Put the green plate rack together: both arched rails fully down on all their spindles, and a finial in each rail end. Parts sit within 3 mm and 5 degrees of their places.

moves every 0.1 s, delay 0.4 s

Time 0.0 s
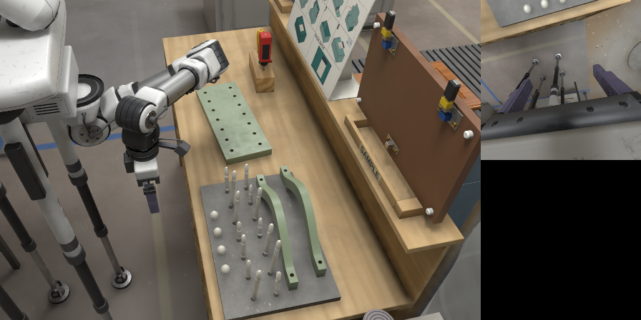C546 R448702420499600500520500402110e479667501

hold
R503496502
R508490506500499500483
R520490514501495500500
R533498523501490501470e487499533
R542507530502485501500e481498543
R545512533502482501478e481502541
R545515532503480501500
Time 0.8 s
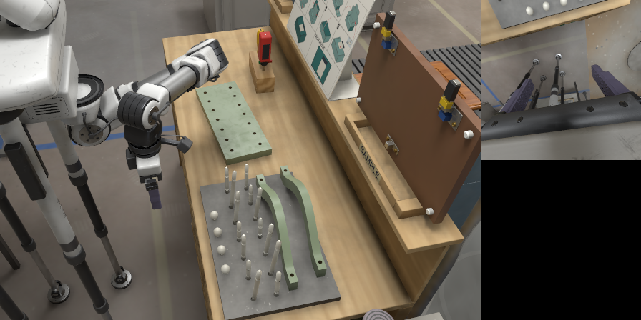C546 R450700421499600500521500402097e479667502

R545516531503479501478
R544517531503479501500e486506526
R543518532502480501485e481494523
R542520532503481501500e483493519
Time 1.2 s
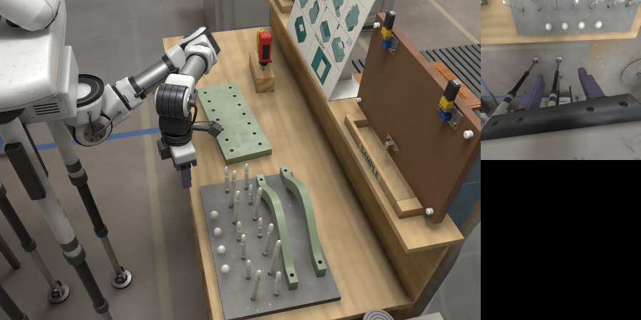C546 R466702433497600502542503409057e472667516

R541523531503482501500
R533526524502487500500
R520527516501493500500
R508519507
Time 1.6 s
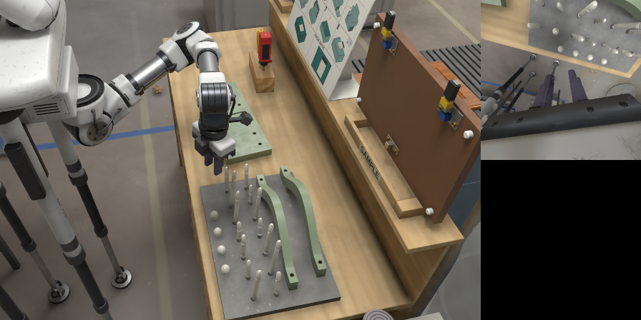C546 R484709445494600504566507425028e467669527

R502509502
hold
hold
R500501500
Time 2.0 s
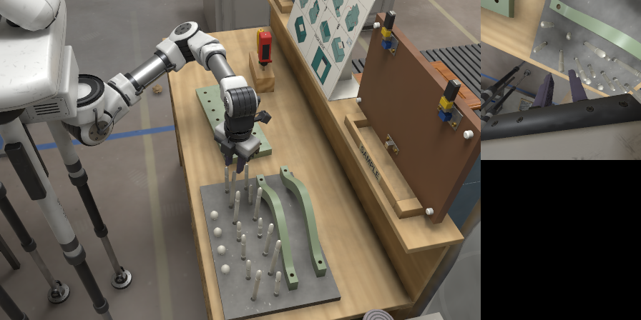C546 R496719454492600505577510436028e464672532

R499507500
R499515500499500500500
R498523501
R498527501
R498524501
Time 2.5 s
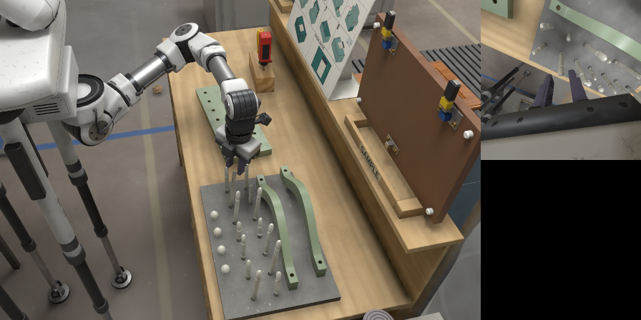C546 R496721454493600505576509436028e464673532

R498518501
R499510500
R500504500
hold
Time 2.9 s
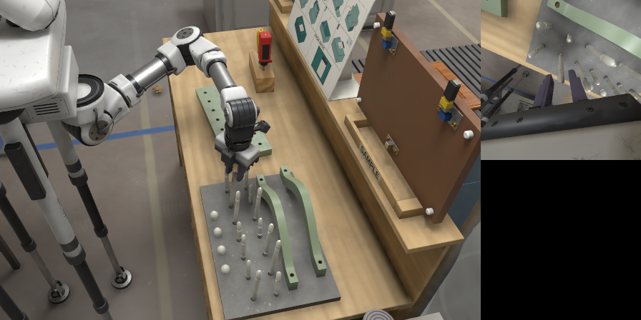C546 R495730455492600505577509436028e464678534

R500500500500500499472
hold
hold
hold
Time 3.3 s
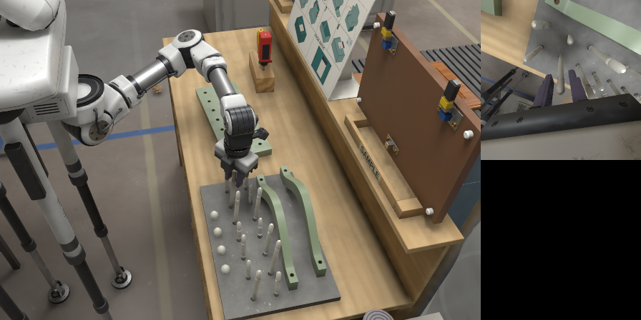C546 R495734455493600505577509436028e464680534

hold
hold
hold
hold
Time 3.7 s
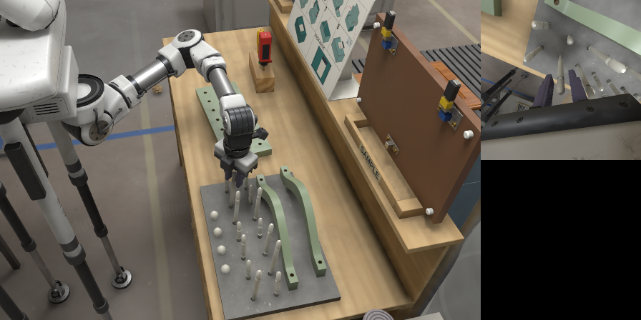C546 R495734455493600504577508436023e464679535

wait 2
R501487500
R502474499
R504458501
R505449503
R506445511
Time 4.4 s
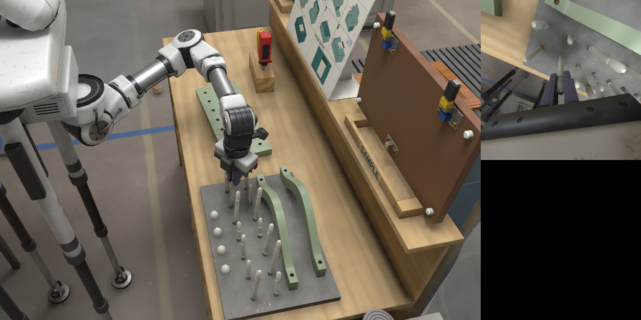C546 R495734455493600505577508436011e464679534

R505447518499499500500
R506453530499499499500
R506461540
R506473550500500499500
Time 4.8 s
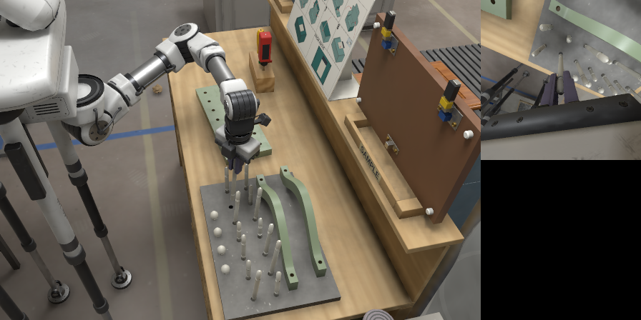C546 R496719455494600504577508436011e463673533

R505484555500500499500e464491525
R504494558500500499500e462494526
R504500558500500499500e464500525
R503506558499500499500e463500522
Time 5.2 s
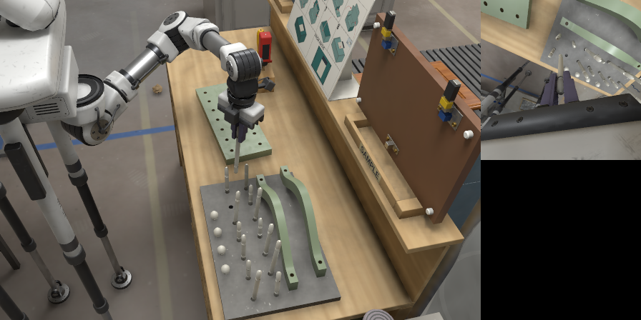C546 R498700466495600503577506436011e456666537

R503511558e464502520
R502513557500500499500e469509519
R503514556499500499500e474514517
R503516556499500499500e471504513
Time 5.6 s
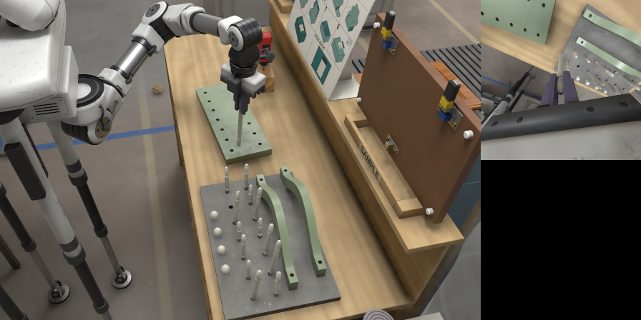C546 R500695488497600502577504436011e442665547

R502517556e473502510
R502516555500500498500
R502518555
R503518555
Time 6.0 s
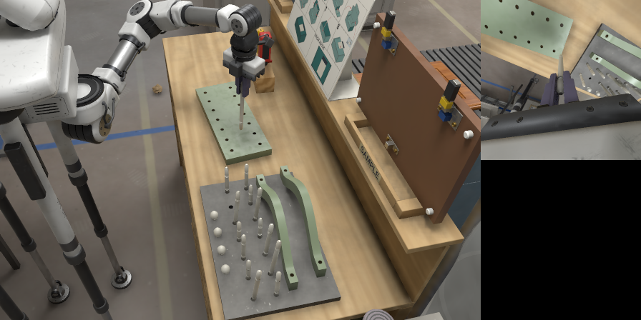C546 R501700511498600501577502436011e429668555

R502519554500500499500
R502521553e488501503
R502522550e490500502
R502521538e494504502
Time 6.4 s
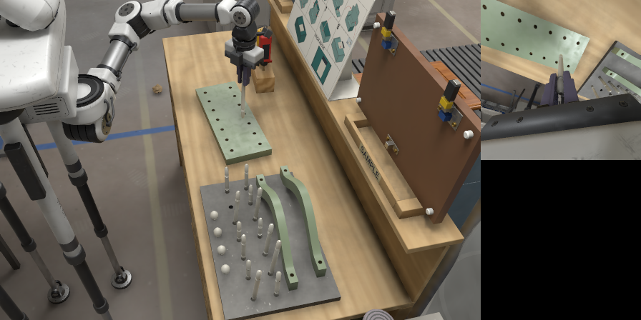C546 R502708537500600500577500436011e418673560

R501521522
R500514509
R500505502500500500500
hold
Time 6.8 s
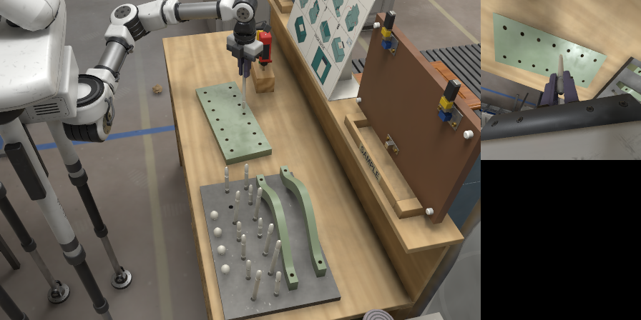C546 R503715555501600499577499436011e415674561

hold
hold
R500507500
R500515499
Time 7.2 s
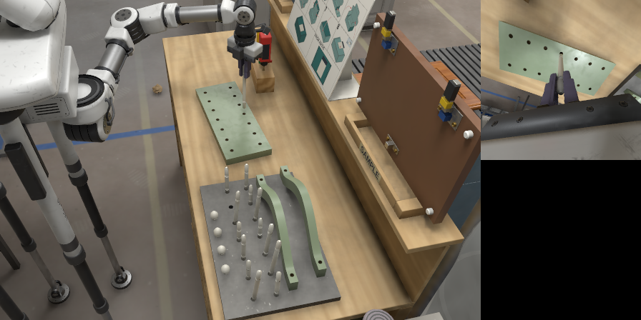C546 R503721561501600499577499436011e414677562

R500519499
R500518499
R500516500
R500516500
R500517500
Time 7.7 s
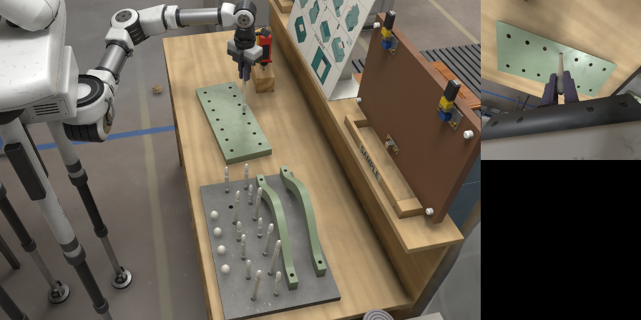C546 R503725561501600499577499436011e414678563

R501522500
R501518501
hold
R500505500
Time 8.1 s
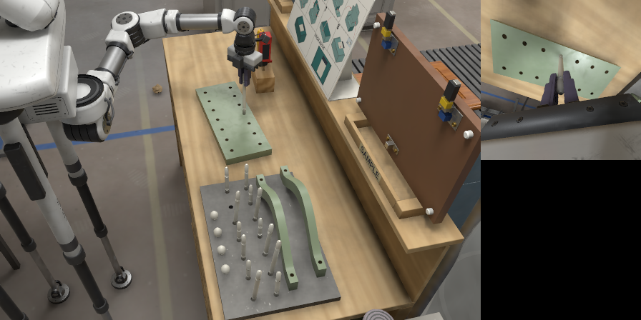C546 R503730561502600500577499436011e414682563

R500502500
R500501500
hold
hold
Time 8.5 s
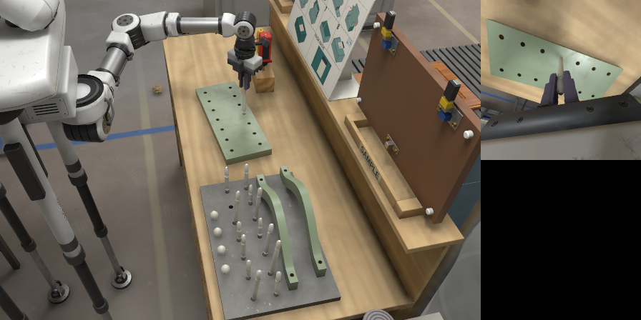C546 R503732561501600500577499436011e414683564

R500501500500500500517
hold
hold
hold
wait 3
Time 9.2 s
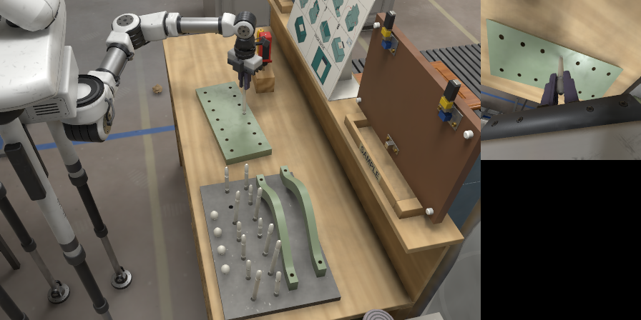C546 R503732561501600500577499436011e414683564

hold
R500487500
R500473500
R501462498
R501462494
R503469479
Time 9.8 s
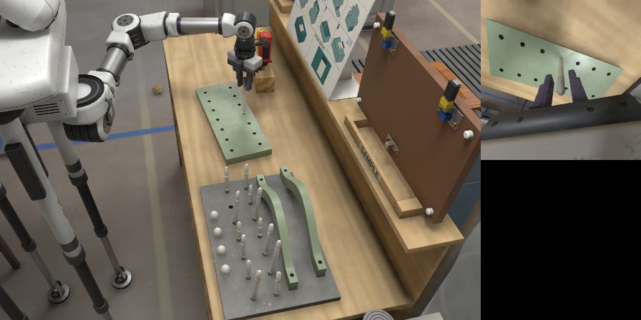C546 R503733561501600499577499436028e414683564

R505480463
R506489450
R507493446
R507495443
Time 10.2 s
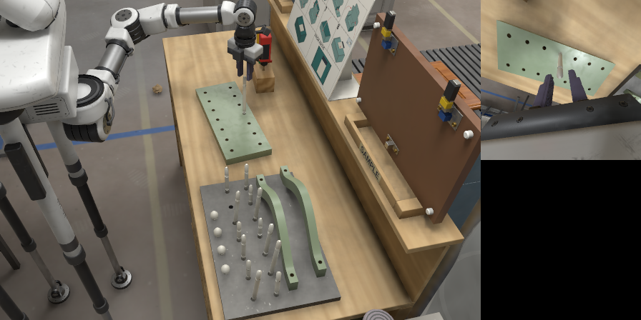C546 R503720560501600500577499436028e415676562

R507497443500500501500
R507498442
R507499442501500501500
R507500442e528489485
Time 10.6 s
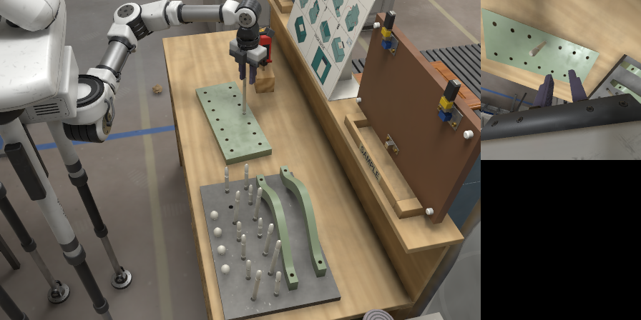C546 R506714542501600500577499436028e419672560

R507500443e529489483
R507500443500501501500e530490481
R507500443
R507500443500500501500
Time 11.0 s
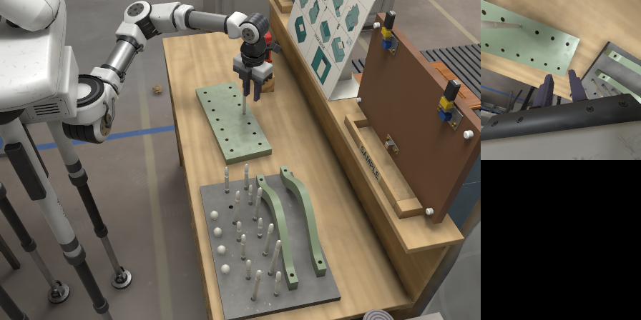C546 R509713516499600501577501436028e431667554

R507500443
R507500443500500501500
R507500443e537502469
R507500442501500501500e539509467
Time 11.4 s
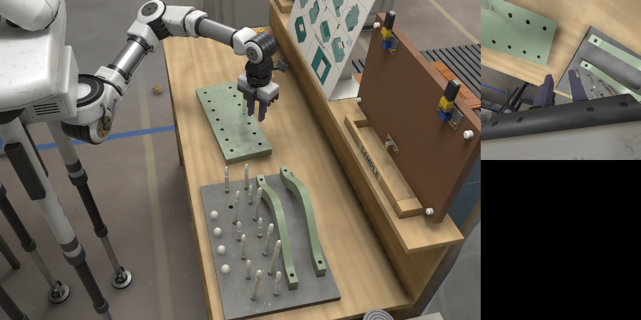C546 R511713496498600501577502436028e441664548

R507501442
R507502442
R506501443500500501500
R506501443
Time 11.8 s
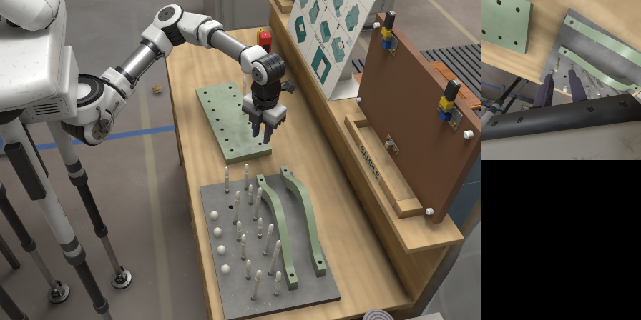C546 R514713470496600502577504436028e459664533

R507502443
R507502443501500500500
R506502443501500501500
R506503443
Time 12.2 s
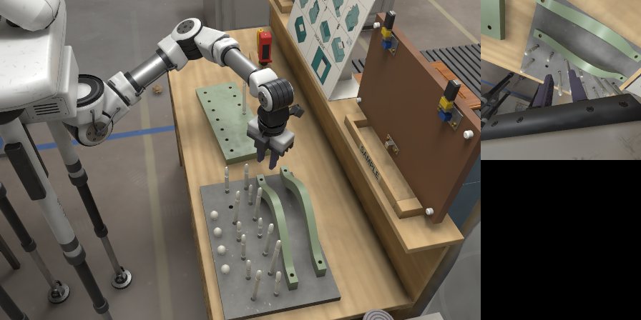C546 R517713447495600503577506436028e471665516

R506505443
R506506444
R505507448500500500500
R504510462
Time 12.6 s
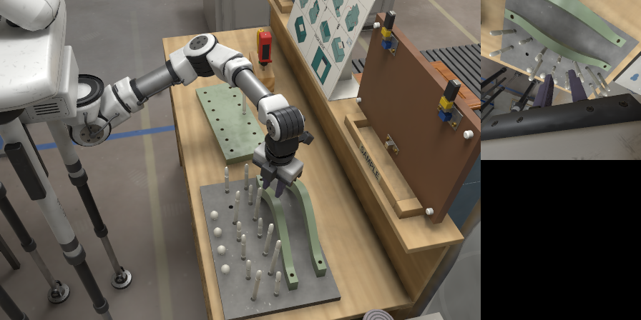C546 R520714427493600504577508436028e478665501

R502513477
R501509491
hold
hold
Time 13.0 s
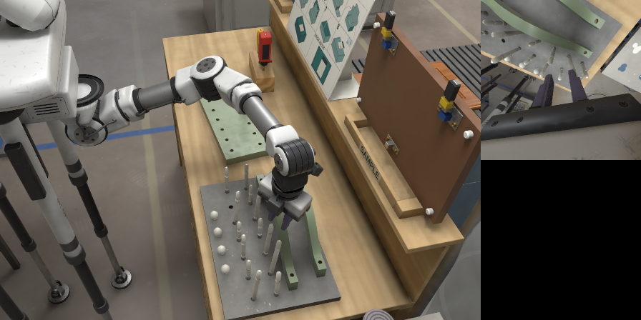C546 R522716404492600504577508436028e483668480

hold
R500508501
R500516501
R499525501
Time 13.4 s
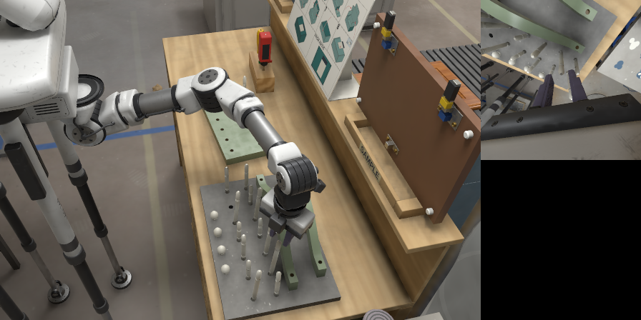C546 R523719398492600504577508436028e484670474

R498528501
R498526501
R499520502
R500510501
hold
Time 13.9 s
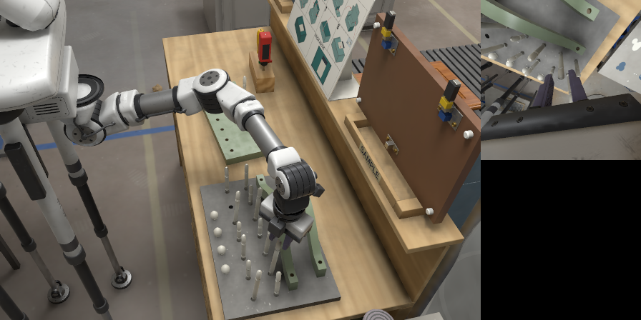C546 R523725399492600504577508436028e485673475

hold
R499500500500500500472
hold
R500500500
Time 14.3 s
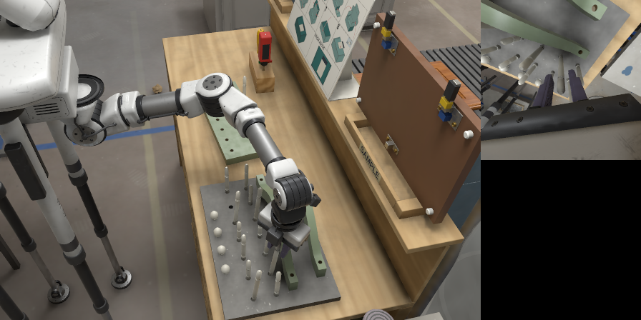C546 R522733399492600504577508436028e486677476

hold
hold
hold
hold
hold
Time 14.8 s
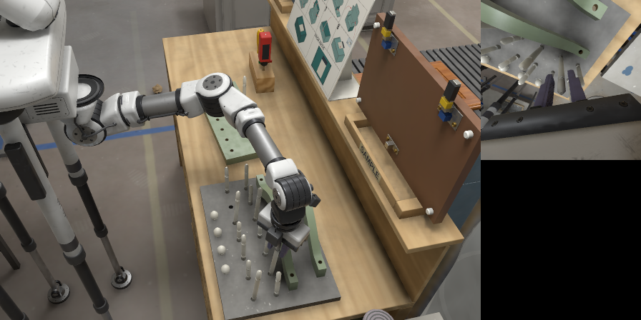C546 R522733399492600504577508436018e486677477

R501488499
R502474499
R503457498
R503447499
R503442501
R502441505
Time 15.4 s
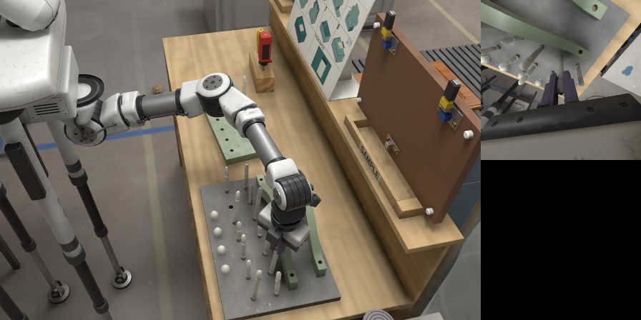C546 R522732399492600504577508436011e486676476

R501442509500500499500
R500443514
R497447522
R495451530e487475517
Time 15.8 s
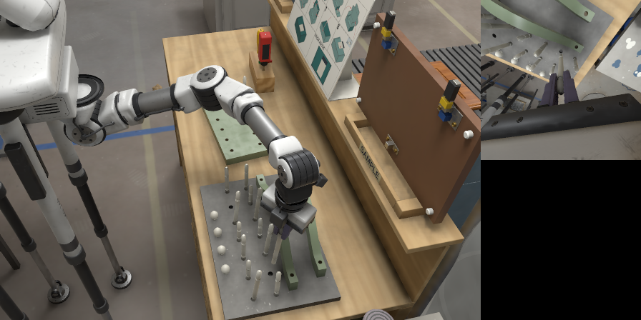C546 R523712399493600503577508436011e483668473

R492461539499500500500e487477532
R489472547499500499500
R487487553
R485497556
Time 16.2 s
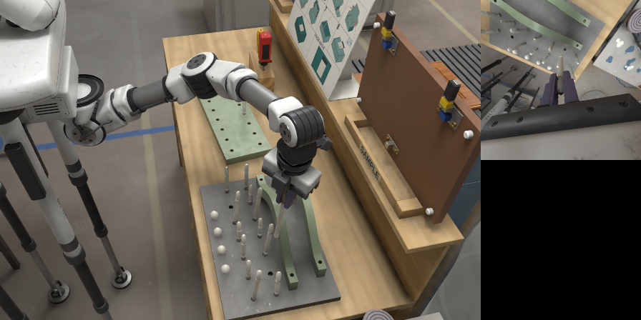C546 R523687406494600503576507436011e477655475

R485507556500500500500
R484512555
R484516555499500500500
R484516555
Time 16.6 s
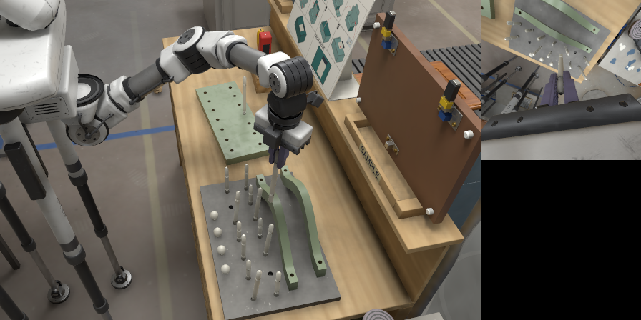C546 R519677422495600502576505436011e473650490

R484516555
R484516554500500500500
R484517554
R484517554500500499500
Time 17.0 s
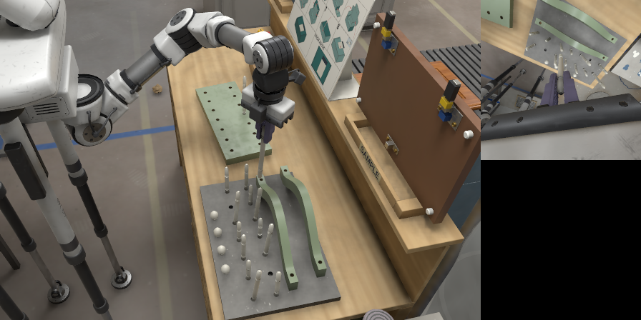C546 R512681444496600502576504436011e466651513

R484516554
R484516554499500500500e463516537
R484516555e462518534
R484516554500500500500e460518531
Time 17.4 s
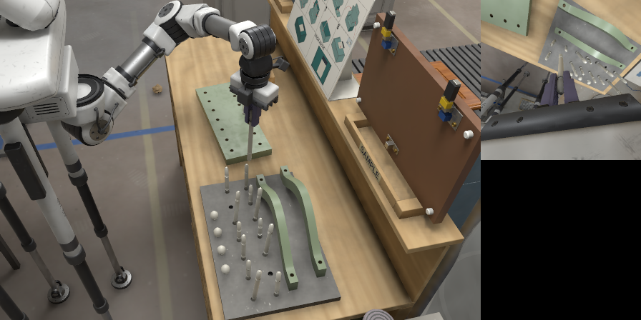C546 R505688466497600501577503436011e455657533

R484516554500500499500e453507525
R484517554e452505522
R484517554e453509520
R484518554500500500500e454505515
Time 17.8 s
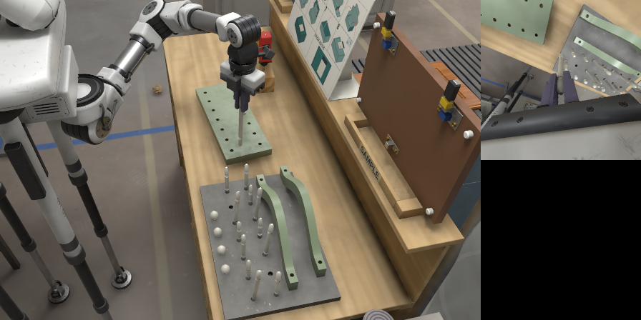C546 R498696491498600500577502436011e436666551

R484518555500500500500e455506512
R484517554500500499500e459512511
R484519553e461509507
R484520553e462503503
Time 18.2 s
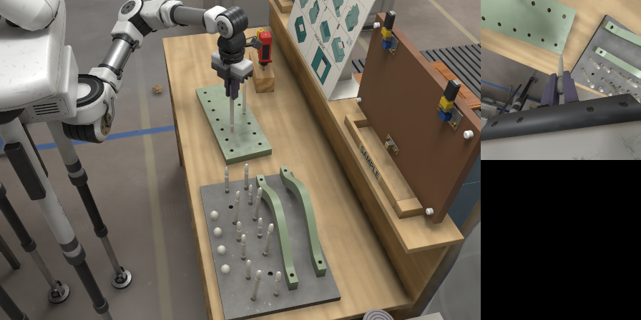C546 R492703512499600500577500436011e417669559

R484520553500500500500e465507503
R485521549e473514504
R489521537
R493520522
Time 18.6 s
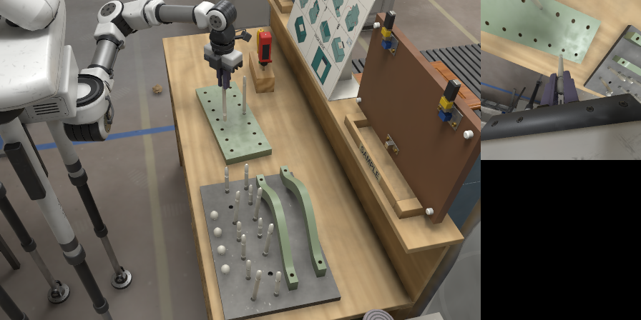C546 R486709531500600499577499436011e404672562

R497512510
hold
hold
hold
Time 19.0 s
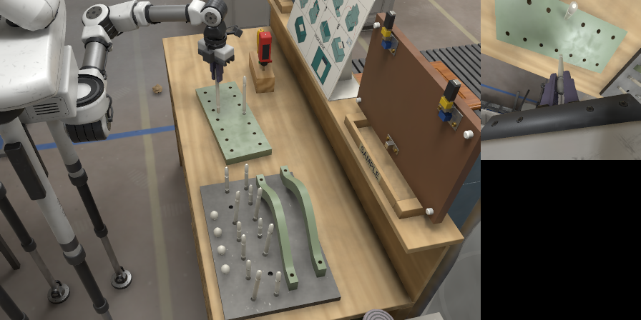C546 R480717550501600499577499436011e393676563

hold
R500508499
R500516499
R500520500
R500517500
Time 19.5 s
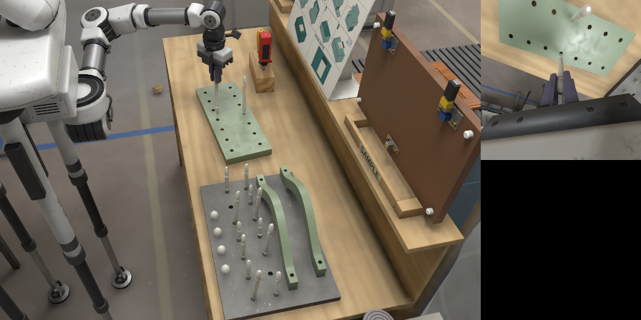C546 R479720553501600499577499436011e392678564

R500516500
R500517500
R500517500
R500518500
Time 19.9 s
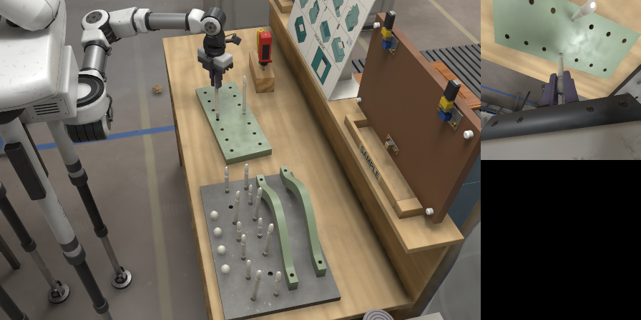C546 R479726553501600499577499436011e391680564

R500513500
hold
R500504501500500500500
R501501501
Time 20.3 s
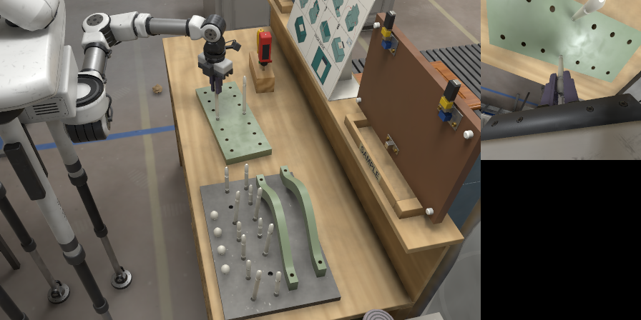C546 R479732553501600499577499436011e391683565

hold
R500500500
hold
hold
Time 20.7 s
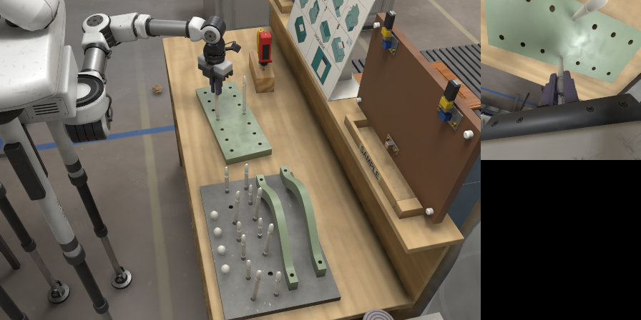C546 R479732553501600499577499436011e391684565

hold
R500500500500500500517
hold
hold
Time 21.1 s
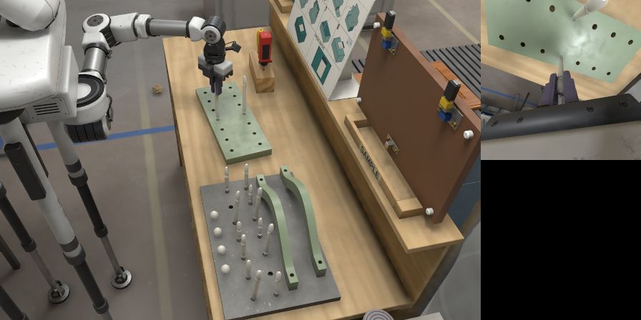C546 R479732553501600499577499436011e391683565

hold
hold
hold
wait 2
R500488500
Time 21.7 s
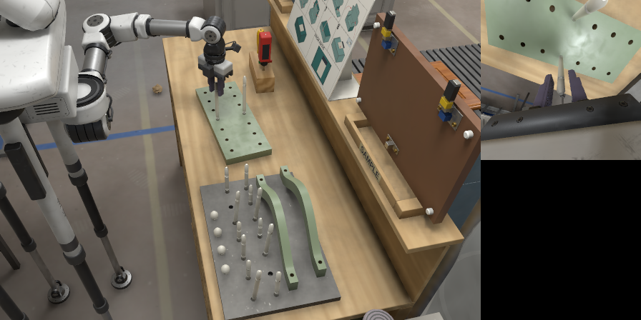C546 R479732553501600499577499436028e391683565

R501475500
R501463499
R502462494
R506469480
R511480464500501500500
R515490453500502501500
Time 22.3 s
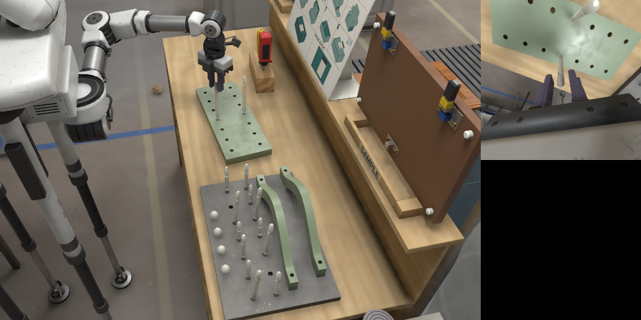C546 R480724553501600499577499436028e391679564

R517495448501503501500
R517499446501504501500
R516501445500504501500e536487492
R516502445500504501500
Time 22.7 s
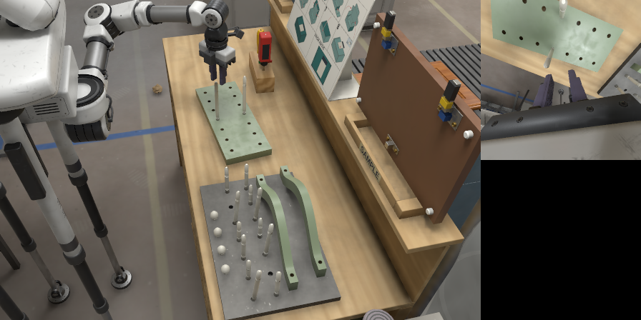C546 R482715543501600500576499435028e395674563

R517502446500504501500
R517502445500505501500
R517502445500505501500
R516502446501504501500
